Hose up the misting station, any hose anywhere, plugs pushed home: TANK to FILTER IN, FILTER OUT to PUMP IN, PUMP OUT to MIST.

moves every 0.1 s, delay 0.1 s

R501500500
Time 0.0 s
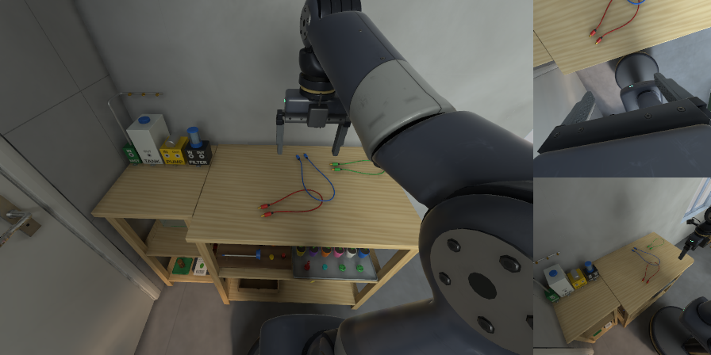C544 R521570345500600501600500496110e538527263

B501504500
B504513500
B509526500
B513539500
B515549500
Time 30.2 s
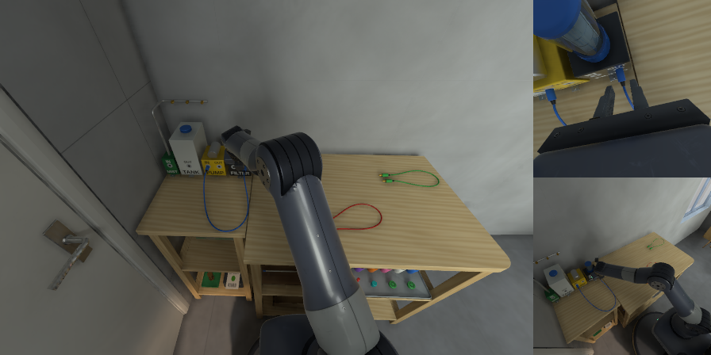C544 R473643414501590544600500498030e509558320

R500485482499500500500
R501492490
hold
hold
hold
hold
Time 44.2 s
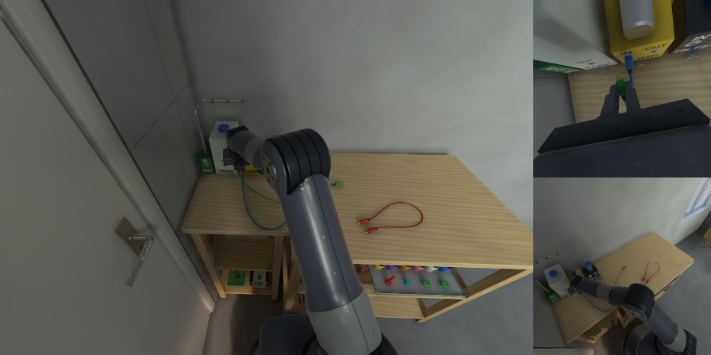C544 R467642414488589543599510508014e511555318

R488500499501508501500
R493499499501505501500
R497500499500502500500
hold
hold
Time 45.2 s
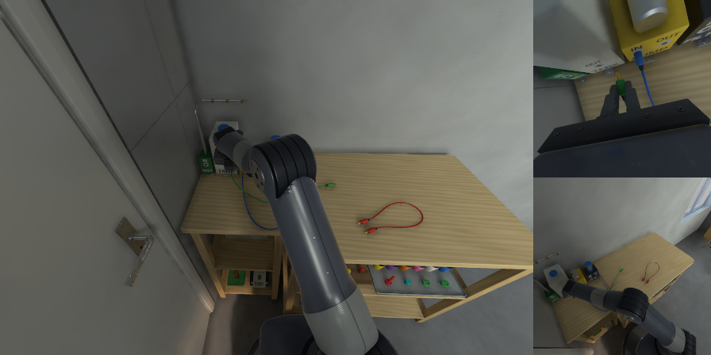C544 R462643414492589545599510498014e506559319

hold
hold
hold
R502499499
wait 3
R486505500
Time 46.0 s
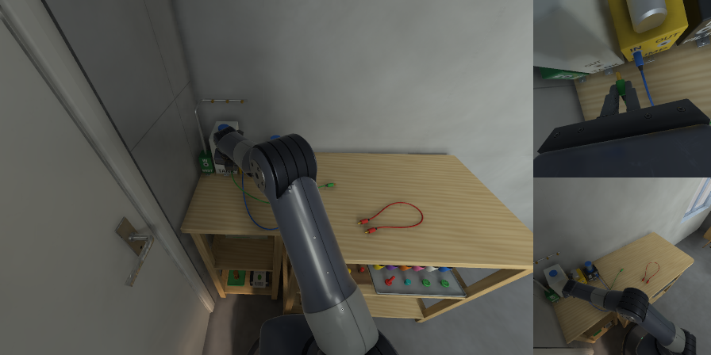C544 R462643414492589545599510498014e506558319

R473511503
R472517508
R482518514
R492513516500500501500
R498504516
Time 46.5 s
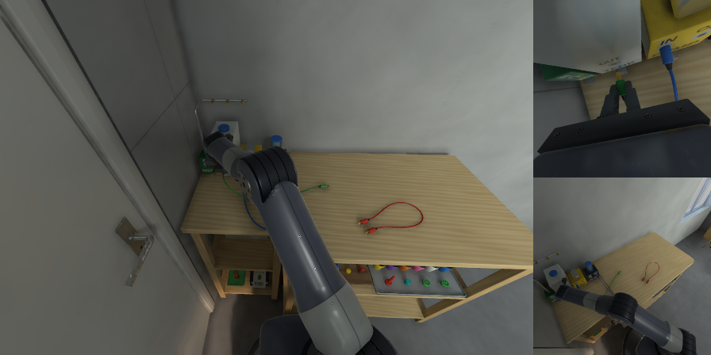C544 R451650418492589544599510498014e500568324

R502499515
R503500513
R503499509
hold
R503499504
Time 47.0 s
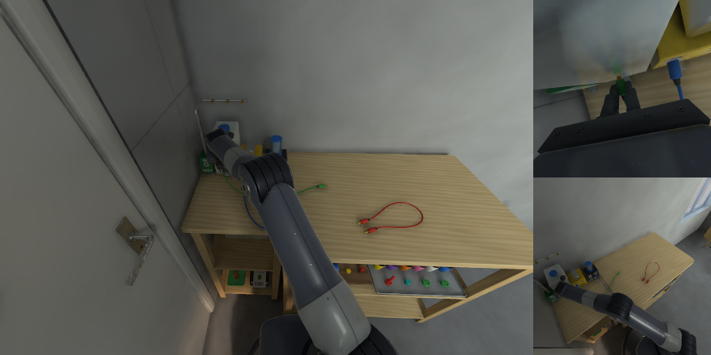C544 R451651424491590543599511498014e499575329

hold
hold
hold
hold
hold
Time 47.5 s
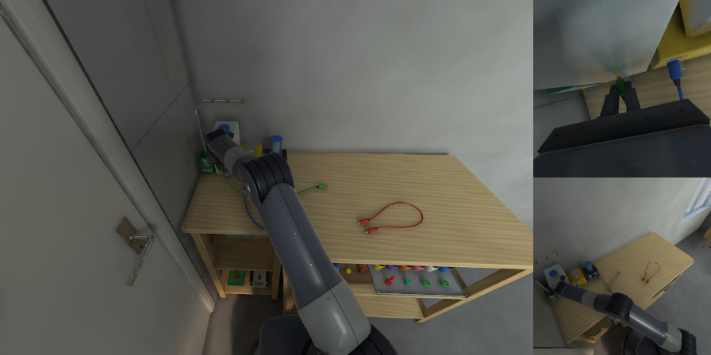C544 R451651424491590543599511498014e499575329

hold
R504499507502501500500
R504499509503501500500
R505499512504501499500
R505498514
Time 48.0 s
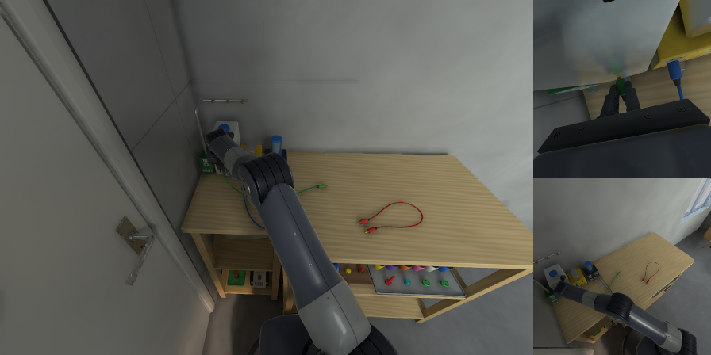C544 R451651425491589544599511498014e499576329

R506498516504501500500
R506498517
R507498519505501500500
R507498518505502500500
R508498520
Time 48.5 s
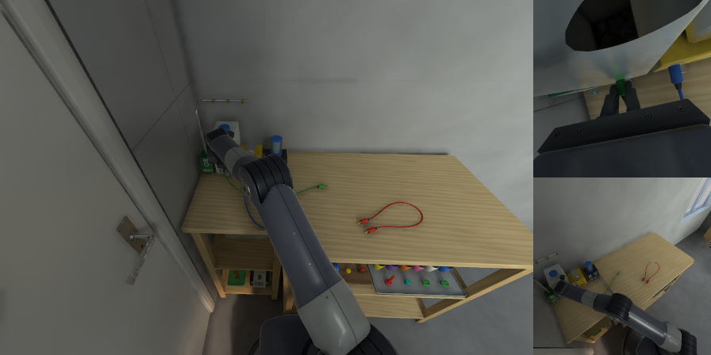C544 R451651427491589544599511499014e499578331

R508498523
R501501502500500500500
hold
hold
hold
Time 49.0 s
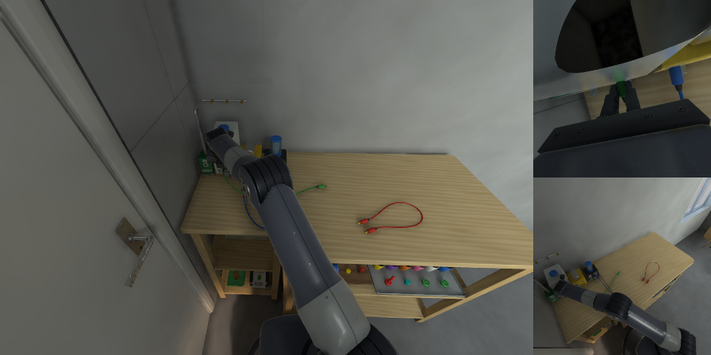C544 R451651426491590543599511499014e499578330

hold
hold
hold
R503501499
R502501496
hold
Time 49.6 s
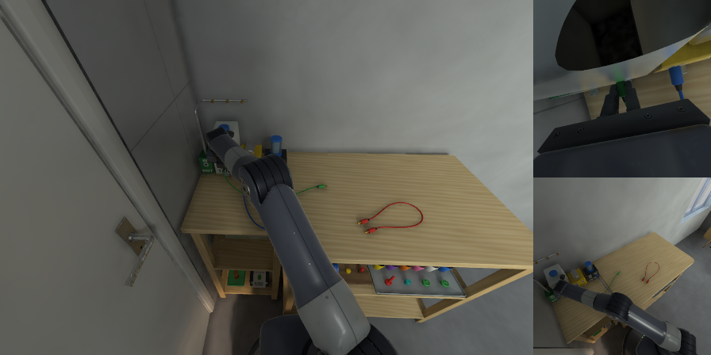C544 R451651426491590544599511499014e499577330

hold
R501498499500500500500
hold
hold
hold
R501498498500500500516
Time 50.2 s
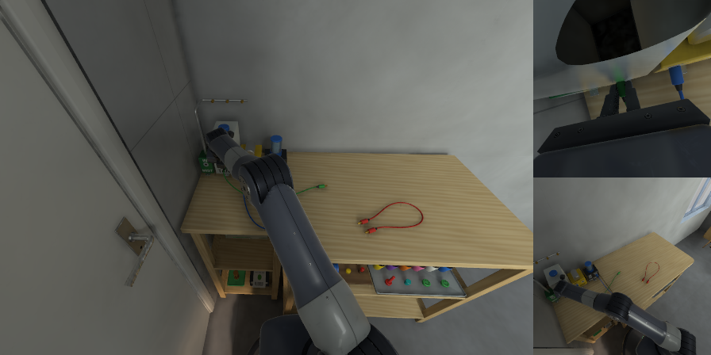C544 R451651426491589544599511499014e499577329

hold
hold
hold
hold
R503490491500501500500
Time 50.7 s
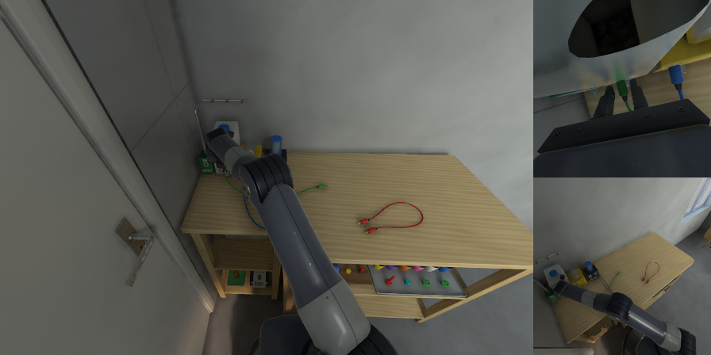C544 R451651425491589544599511499030e499577329

R506479482499503499500
R518472477500509499500
R533475477500515499504
R546483483499518498500
R552493489499519498500
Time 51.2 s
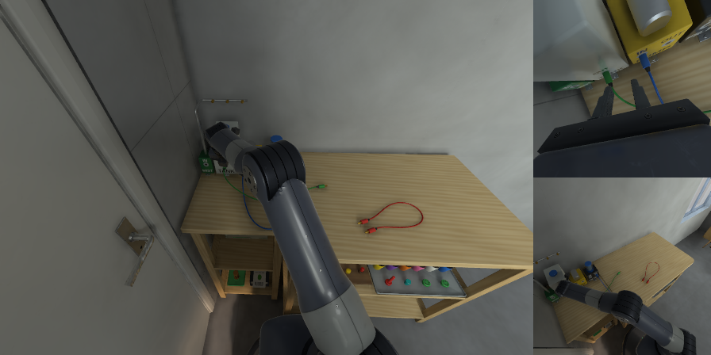C544 R461640416499590544598510483034e502563322

R554498490499519498500
R554499490500519498500
R554499489500519498500
R554499489499519498500
R554498489499519498500
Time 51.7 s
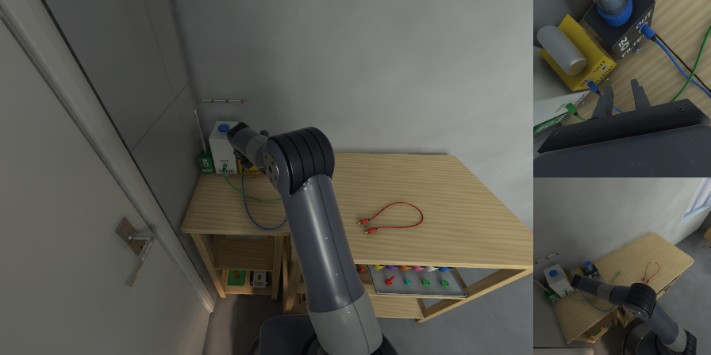C544 R490640412517590541586507449034e512554317

R553499488499518499500
R553499488499518499500
R554499488498519498500
R553500489498519498500
R553502489499519499500
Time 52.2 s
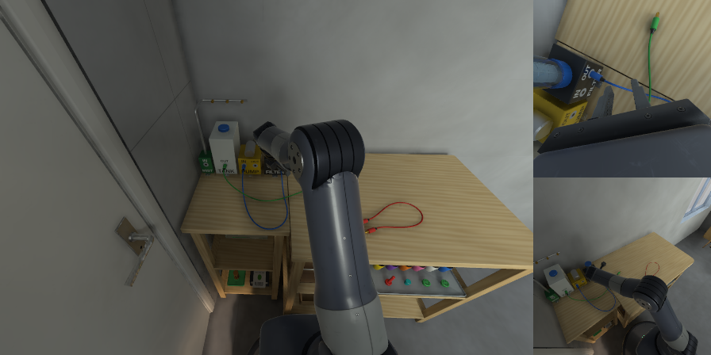C544 R519640406532590530563503423034e522549316

R553506491499519499500
R551510493499519499500
R547514497499518499500
R543516502498516499500
R536515506498513499500
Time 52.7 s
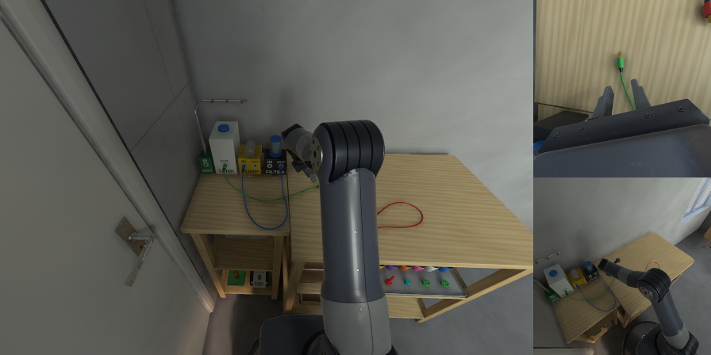C544 R546645403541590515533501406034e531551320

R528513508499511499500
R519509506500508499500
R513506503500505500500
R507502501
R503501500500501500500
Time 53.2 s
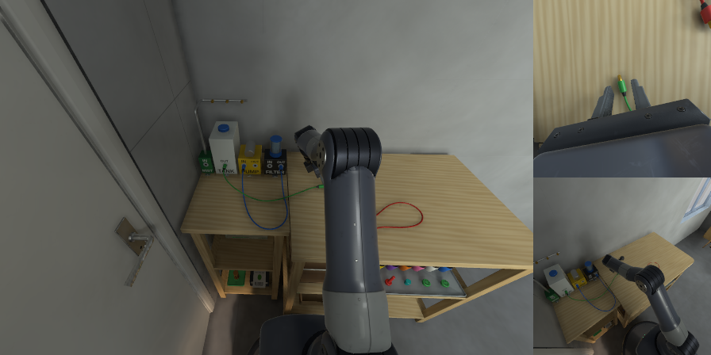C544 R558651407543590507517499402034e536559328

hold
R500499499
hold
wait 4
R499509501501499500500
R499519502
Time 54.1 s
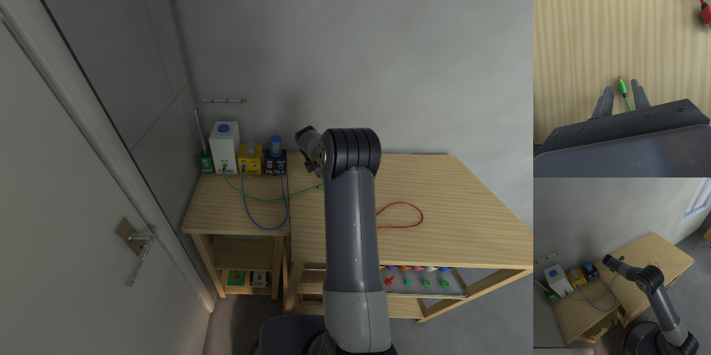C544 R558651407543590506517499401034e536559328

R499522502501499500500
R500519501
R500515499
R500512499
R500506499
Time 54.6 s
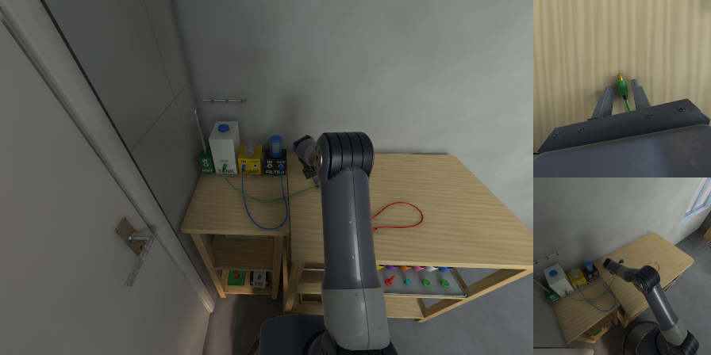C544 R557661408543590508518500402034e536563332

hold
hold
R500500499500500500466
hold
hold
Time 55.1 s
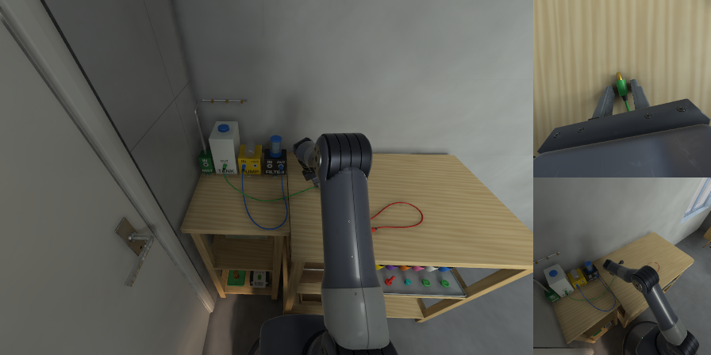C544 R557663408543590508518500402028e536564332

R501500498
hold
hold
hold
hold
R500487497500498500500
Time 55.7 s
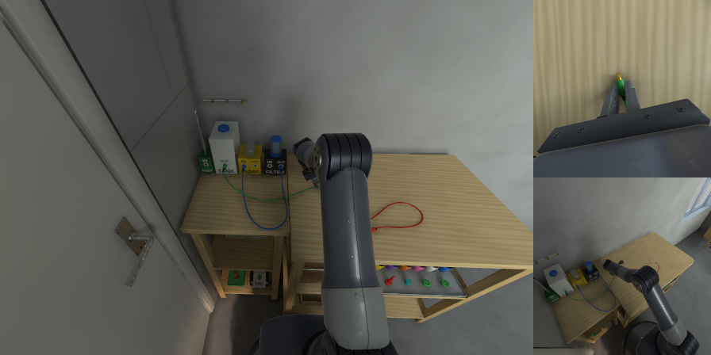C544 R557663408543590508518500402014e536564332

R499473496500494500500
R494466496500486500500
R488468497500479500500
R478471499500473500500
R468476501500470500500
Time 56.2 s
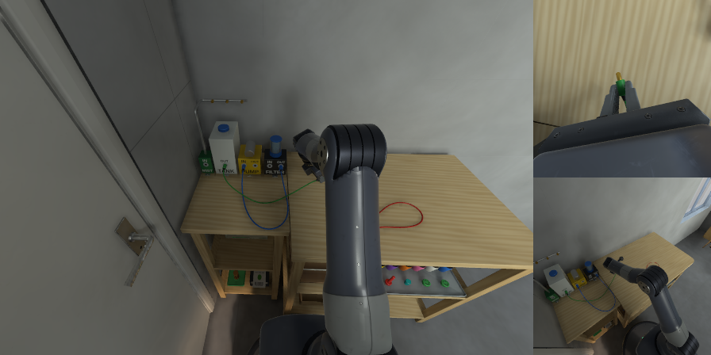C544 R553649407540590518542500409014e535555324

R462483503500469500500
R461489504500469501500
R461493506500469501500
R461495508500470501500
R463496508500472500500
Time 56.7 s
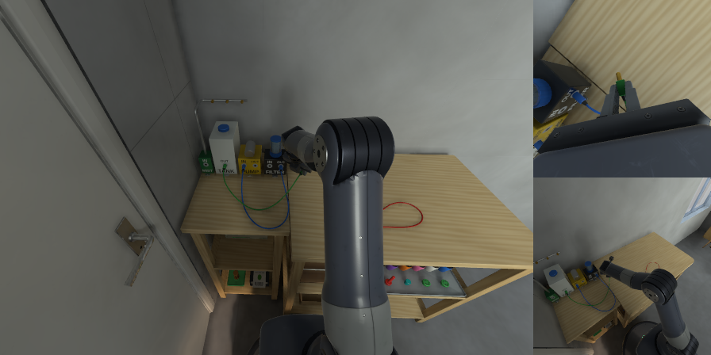C544 R532642409524590537585500447014e531547316

R468497507500475500500
R473500506500478501500
R476502505501481501500
R481502503501485500500
R485501501500488500500
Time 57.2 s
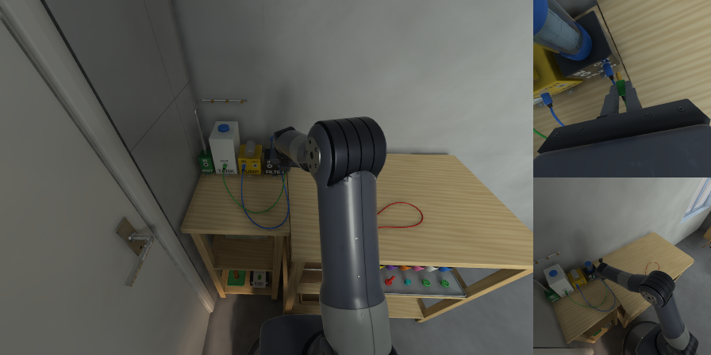C544 R516642413506590544599500486014e528547315

R490500501500492501500
R494500500500495501500
R497500499
R499500499500499500500
hold
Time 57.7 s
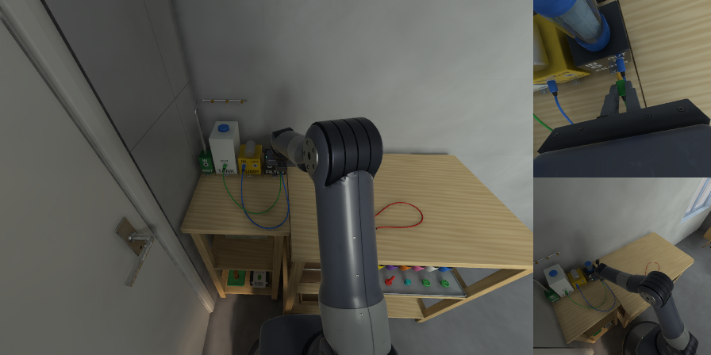C544 R512643413501590544600500497014e527548316

R501499499
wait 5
R486505500
R472511502
R472516507
R482517512
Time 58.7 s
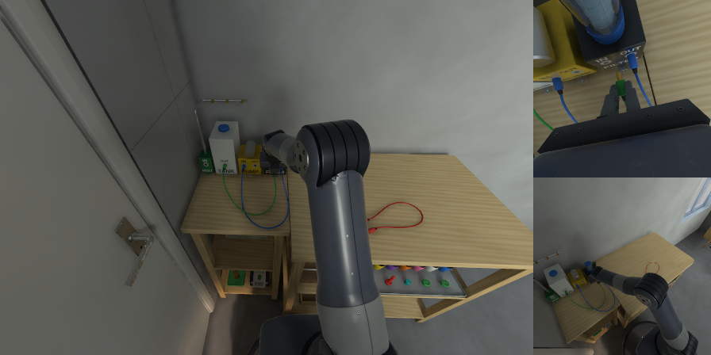C544 R504646414501590544600500498014e524550317

R492512516500499500500
R498505517
R502500515500500500500
R503499512
R502498509
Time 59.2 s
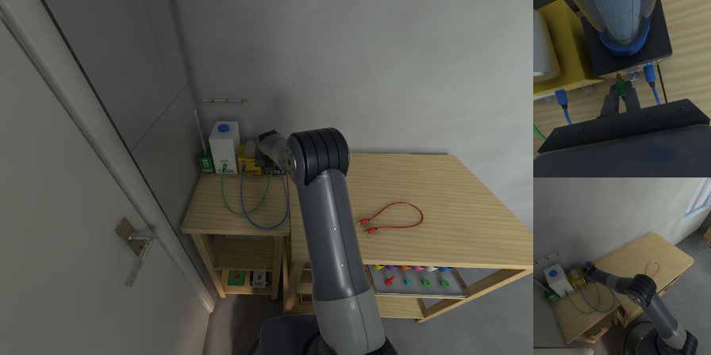C544 R501651422501590543600499498014e521558325

hold
hold
hold
R502499506503500500500
R502499509504500500500
R502498512
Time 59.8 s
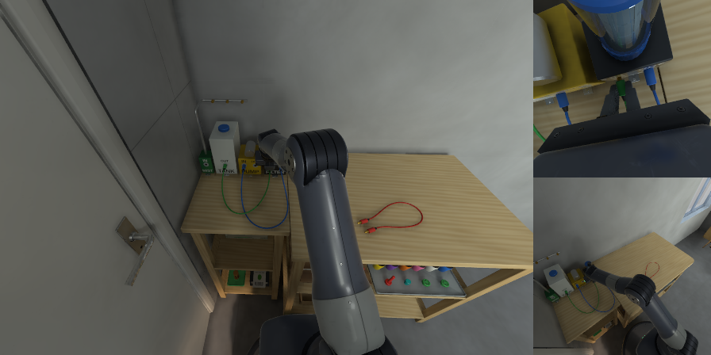C544 R501651424501590543600499498014e521559326

R503498514504500500500
R503498516
R503498518
R503498520
R504498520506500501500
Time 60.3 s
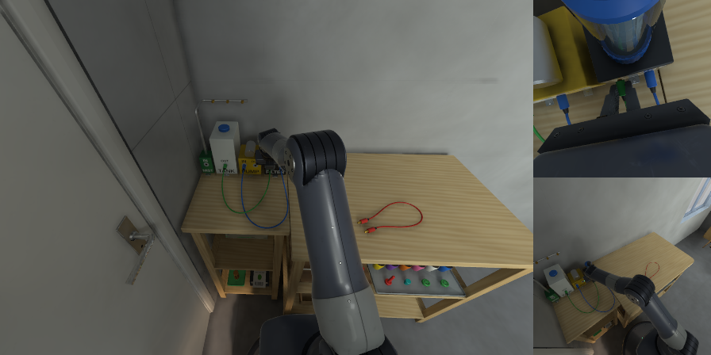C544 R501651426501590543600499498014e521560328

R504498521
R504498523506500500500
R501501501500500500500
R501501499
hold
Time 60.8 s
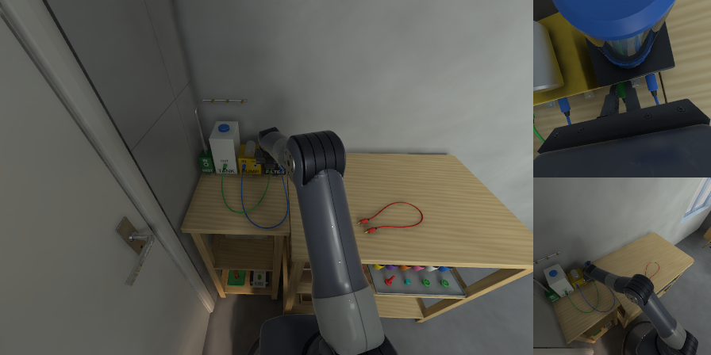C544 R501651425501591542600500498014e521561327

hold
hold
hold
R502501497
R502501495
R501501494
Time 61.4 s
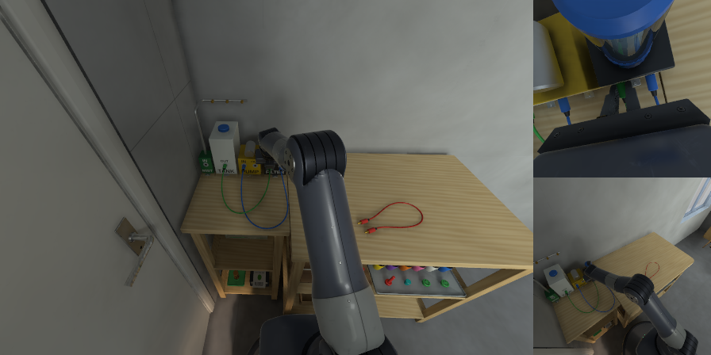C544 R501651425501590543600500498014e521560327

hold
hold
R501498499500500500500
hold
hold
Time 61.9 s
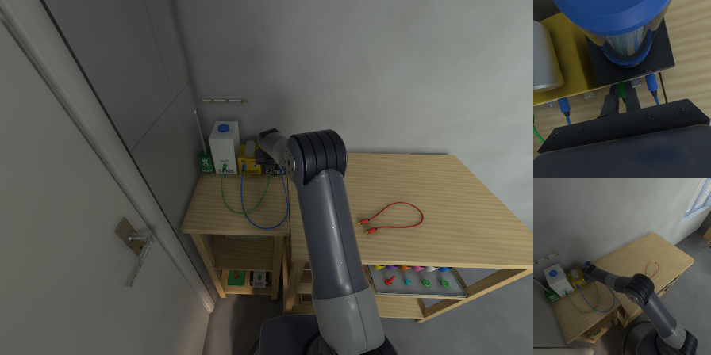C544 R501651425501590544600500498014e521560327

hold
R501499499
hold
hold
hold
R501499499500500500516
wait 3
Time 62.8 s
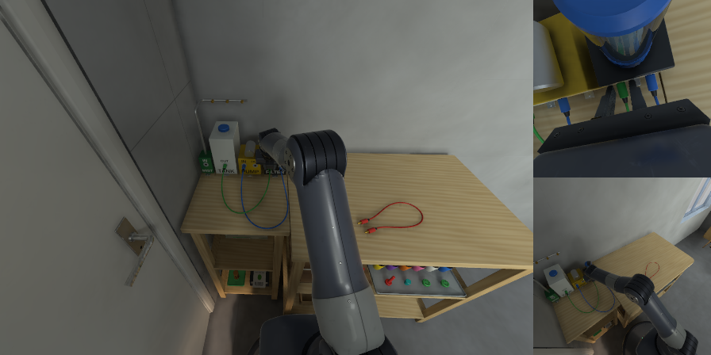C544 R501651425501590543600500498030e521560327

R501496497
R501486488499497500500
R504476479499493500500
R514473473500487500500
R524477470500480501504
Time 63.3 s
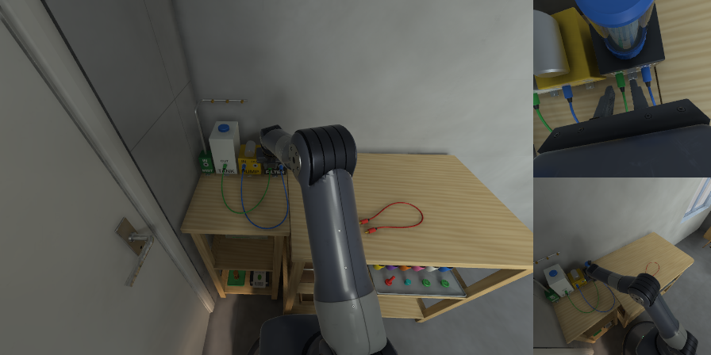C544 R503644419498590543600500506030e523555322

R533486469500477501500
R540494469500475500500
R542498468500475500500
R542499468500475501500
R542499469500474500500
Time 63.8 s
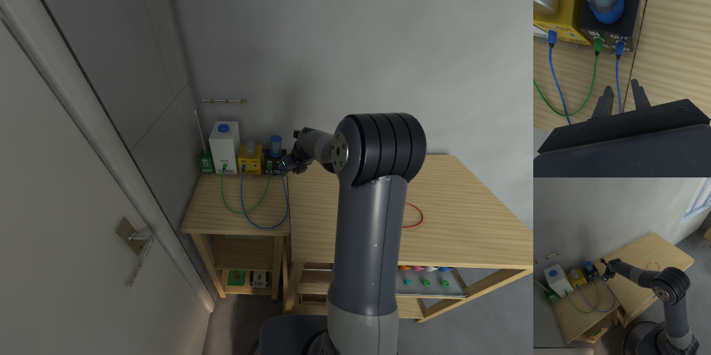C544 R522640403479590538588500547034e536543310

R543499468500474500500
R542499468500475500500
R543498468500475500500
R544499468500474500500
R543499468500474500500
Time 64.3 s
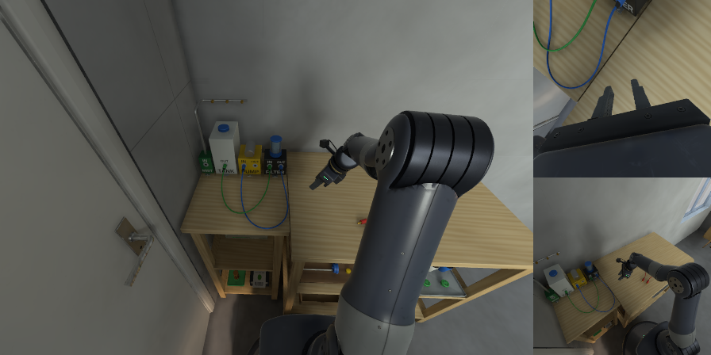C544 R545639386464590524557501582034e549540304

R543500467500475500500
R543501467500475500500
R544504467500474500500
R543508468500475499500
R541512470500476499500
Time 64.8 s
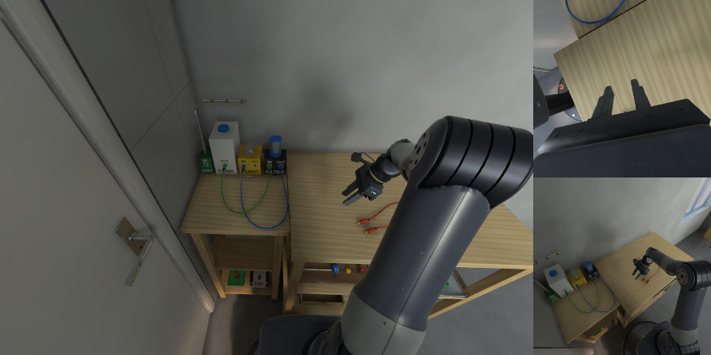C544 R569640369456590505513500599034e561541303

R538514472500477500500
R533515475499480500500
R527514480499483500500
R522512484500486500500
R517510487500490499500
